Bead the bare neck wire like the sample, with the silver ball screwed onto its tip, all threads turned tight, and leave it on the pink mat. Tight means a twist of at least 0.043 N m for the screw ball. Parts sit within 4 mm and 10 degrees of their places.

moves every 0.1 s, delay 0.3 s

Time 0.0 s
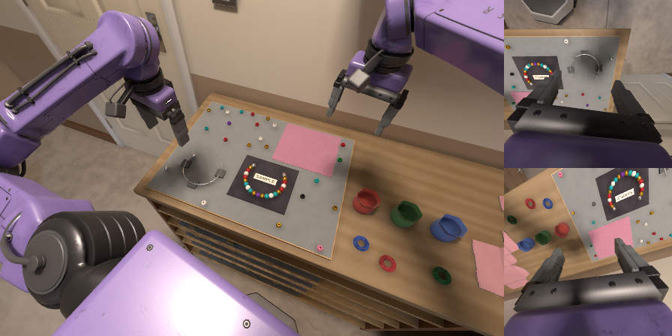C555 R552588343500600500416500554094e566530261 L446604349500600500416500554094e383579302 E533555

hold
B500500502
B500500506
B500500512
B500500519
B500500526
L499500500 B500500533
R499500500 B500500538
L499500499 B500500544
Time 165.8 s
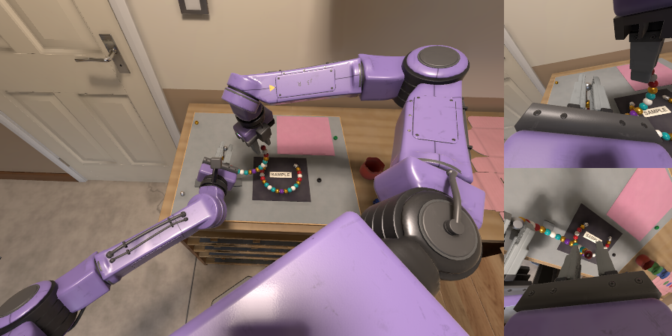C558 R504637354521597510572478566030e574567338 L478636355513515598593532483014e406617249 E468558

R474489519502499504500
R461498531505499508500e478504508 L500500499500500499500
R453510541508498513500e474514509 L500501499500499496500
R449518546509498515500 L500503498499498493500
R448523548510498516500 L501504497499497491500
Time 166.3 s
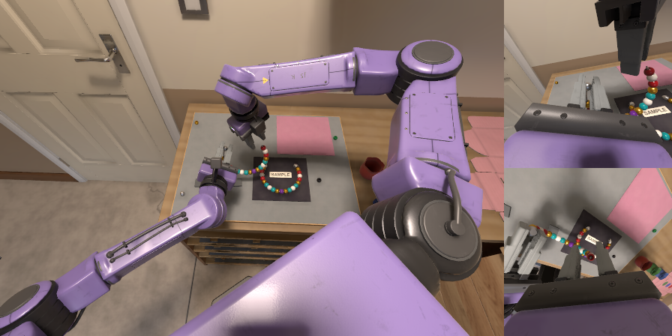C558 R497634359518598512572479566030e569566340 L478636355513515598593532483014e406617249 E468558

R448526549511498517500 L501505496499497490500
R449528548511498518500
R449529548511497518500 L500501499500499496500
R450530547511497518500
R450531547511497517500
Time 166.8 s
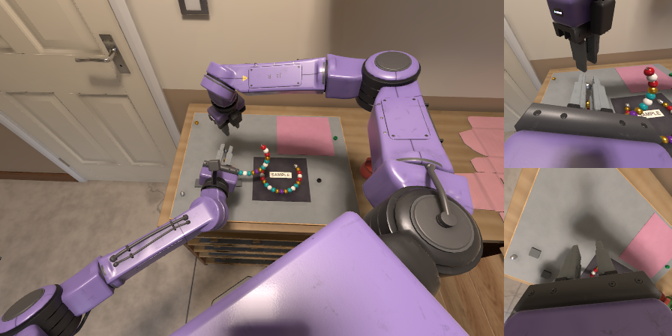C558 R476643378496597525574486566030e557574343 L478638353511515598597521486014e407620247 E468558

R451532546512498517500
R451533546512498517500
R452532545511498517500
R454531543511498517500
R462526536509498514500
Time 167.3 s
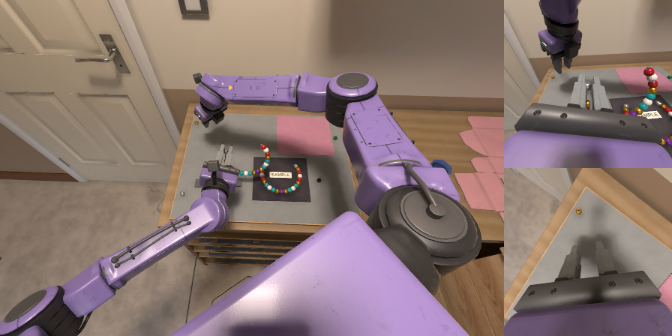C558 R455656398473589538574494567030e544586343 L478638353511515598597520486014e407620247 E468558

R472520527507499511500
R483512516505499507500
hold
hold
R500500501
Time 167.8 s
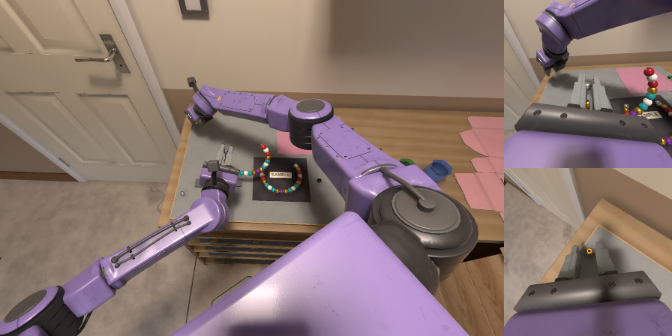C558 R441666411457578546573500568030e527596337 L478638353511515598597520486014e408620247 E468558

hold
hold
R500506500
R500512500
R500516499
R500515499
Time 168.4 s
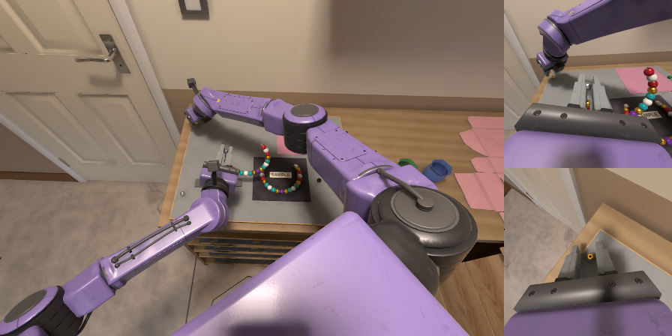C558 R440666412456577547573500568030e526597336 L478638354511515598597520486014e408620247 E468558

hold
R500505500
hold
hold
hold
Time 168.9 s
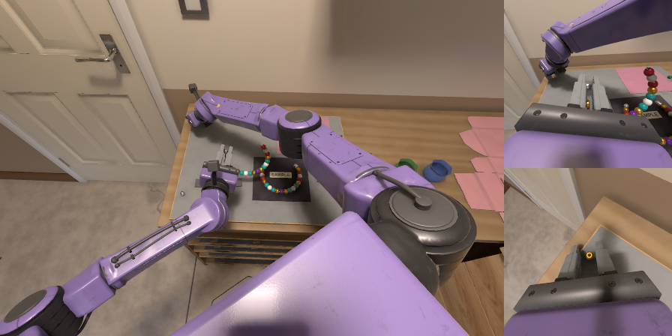C558 R440672412456577547573500568030e523600334 L478638354511515598597520486014e408620247 E468558

R500500499500500500470
hold
hold
hold
R500498500
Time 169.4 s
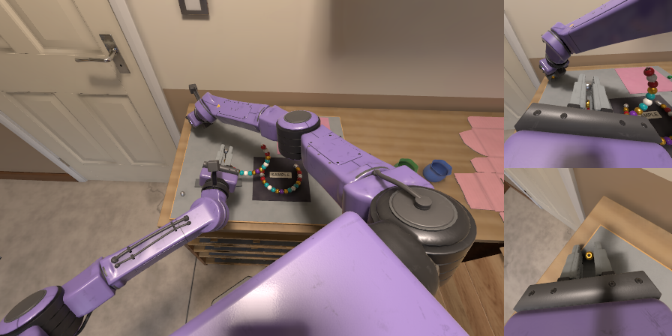C558 R440672412456577547573500568014e523600334 L478638354511515598597520486014e407620247 E468558

R501490500
R502479499500500499500
R511467490498500496500e532483516
R522460478497501491500
R535460466495501486500
R544463458494501483500
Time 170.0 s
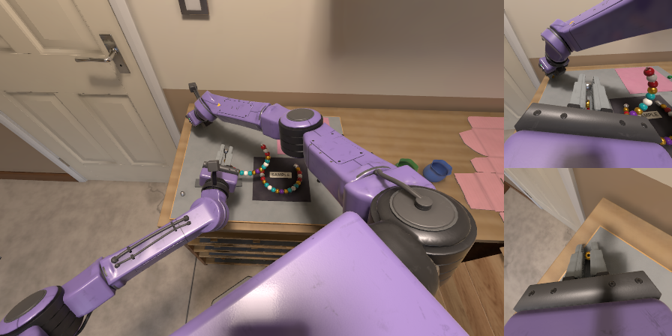C558 R440668412457577547573500568014e527597337 L478638353511515598597520486014e408620247 E468558

R548467454493501481500
R550469452492502481500
R550470452492502480500
R551471452492502480500
R551471451492501480500e525471500
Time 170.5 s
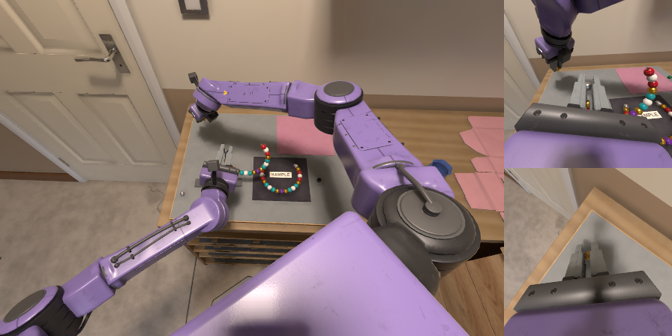C558 R455652398473586542573489568014e546583343 L478638354511515598597520486014e407620247 E468558

R551472451492501480500e523475498
R551473450492502480500
R552474450492502480500
R552475450493502480500
R550476452493501481500
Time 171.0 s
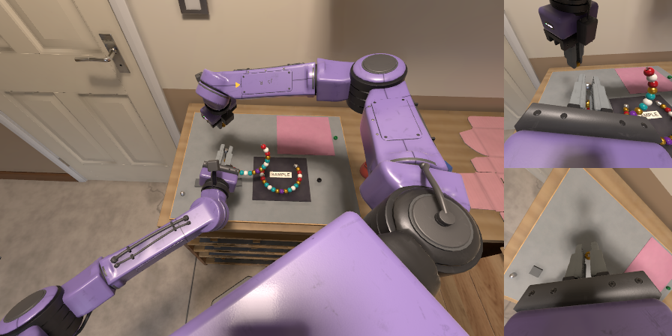C558 R476640378498594534570477568014e558571343 L478638354511515598597520486014e407620247 E468558

R542480459494501483500
R532485469495501487500
R519491481
R509496491498501496500
hold
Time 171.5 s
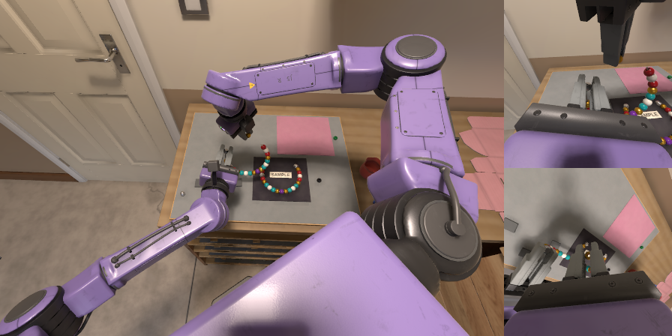C558 R495631360523594526564466569014e565562341 L478638354511515598597520486014e407620247 E468558

R501499499
hold
hold
R503505498
R505509497500500501500
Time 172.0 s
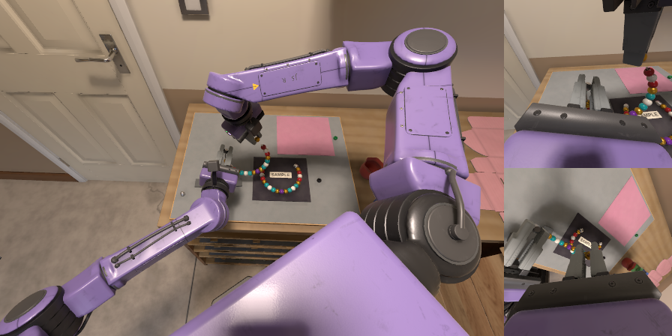C558 R499630356528593523563464569014e566561340 L478638354511515598597520486014e407620247 E468558

R508512496
R509511496500500502500
R508509496500500503500
R506506497501501504500
R504504498501502505500
R503503499500502505500
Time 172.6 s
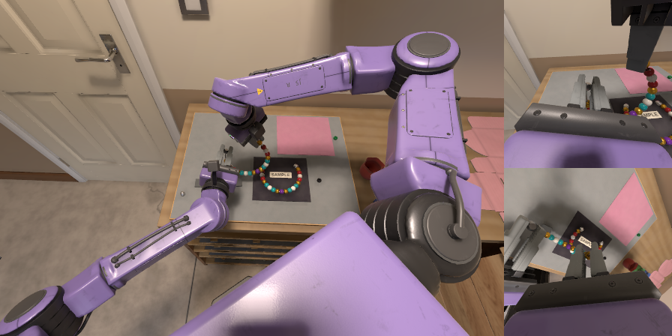C558 R502633355526594523563465569014e570563340 L478638353511515598597520486014e407620247 E468558

R503503499500502505500
R503503498500502506500
R504503498500502506500
R504503498500502506500
R504503499501502505500
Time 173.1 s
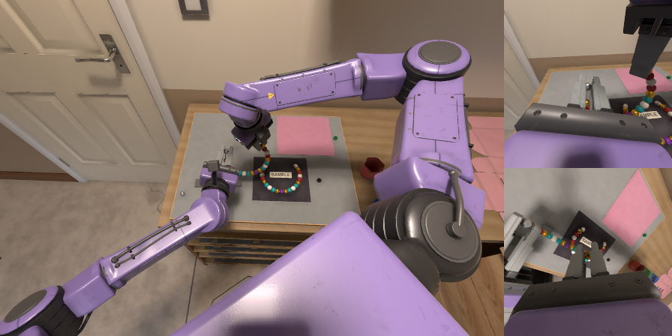C558 R503635354520595523567470567014e575566338 L478638354511515598597520486013e408620247 E468558

R504503499501502504500
R503502499500501503500
hold
hold
hold
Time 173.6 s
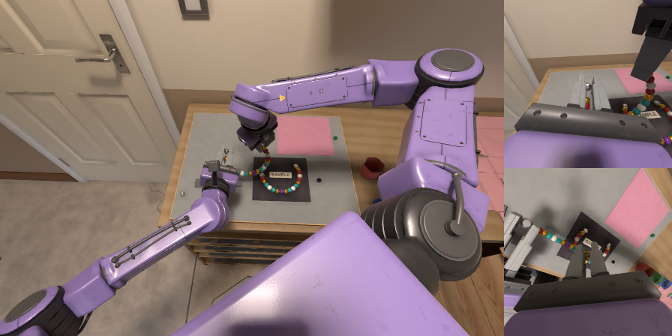C558 R504636354512596524571475565014e580568336 L479638353512515598597520485014e408620247 E468558

hold
R501500500500500499516
hold
hold
hold
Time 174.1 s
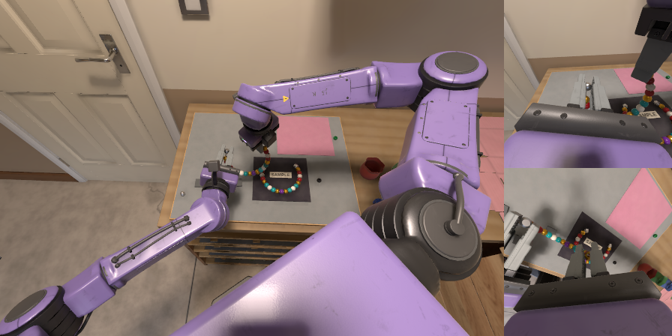C558 R504637354511597523572476566023e581568335 L478638353511515598597520486014e408620247 E468558

R497495501
R491487503
R479479503500497500500
R466473500499492500500
R456473494497486500500 L500501497500499497500
R451476487496480499500e461490513 L500502493499499494500
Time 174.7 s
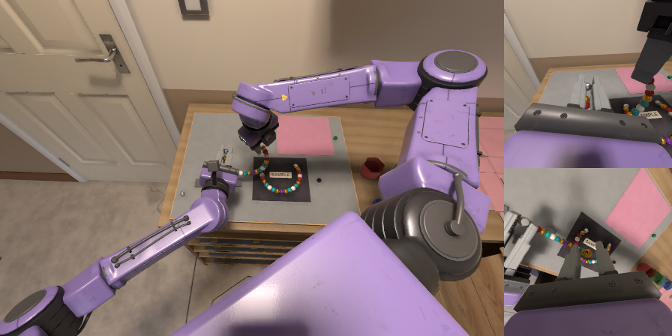C558 R503634354512597523571476566030e578566336 L478638354511515598597520486014e407620247 E468558

R451484483495477499500 L501504488499497489500
R453493482495475499500 L501505484498497486500
R456505483494475499500 L502507481498495483500
R459516484494475500500 L501508479497495482500
R461526484495475500500 L502508478497495480500
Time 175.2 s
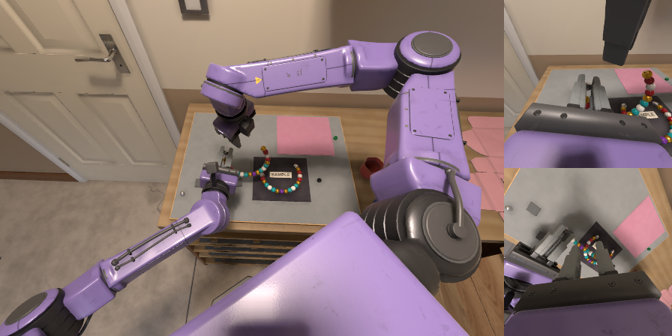C558 R485625351508598521554478581030e563562341 L478639351510515598598513488014e408622244 E468558

R463534485495476500500 L501509478497495480500
R465539485495476500500 L501508478498495480500
R465542486495476500500 L502508478498495481500e506515478
R466543486495475500500 L502507480498495483500
R466543486495475499500 L502507483498496485500
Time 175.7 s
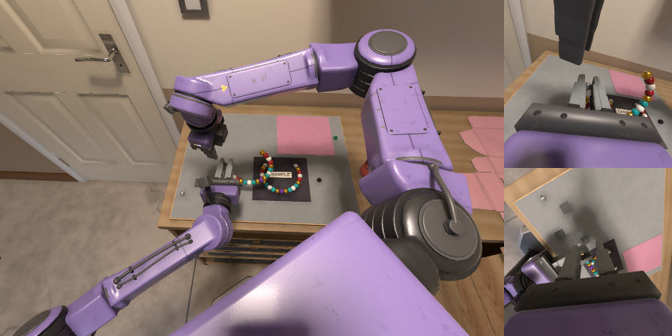C558 R469633344503599515522485596030e548565344 L479642343508517598599486495014e408628236 E468558

R466543486495475499500 L501505488498497489500
R466543486495475499500 L500503493499498493500
R466542486495475500500 L500501497
R467542486494476500500 L500500499
R471538488495478500500
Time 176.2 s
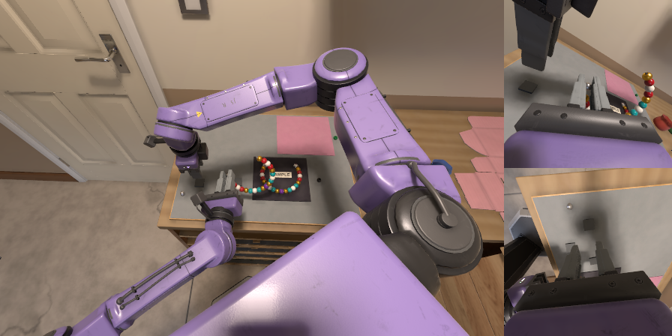C558 R454651338501600508486492599030e533574343 L479645335505518598594465501014e410632230 E468558

R476531490496482500500
R484521494498488500500
R491512496
R497505499500497501500
R500501500500499501500
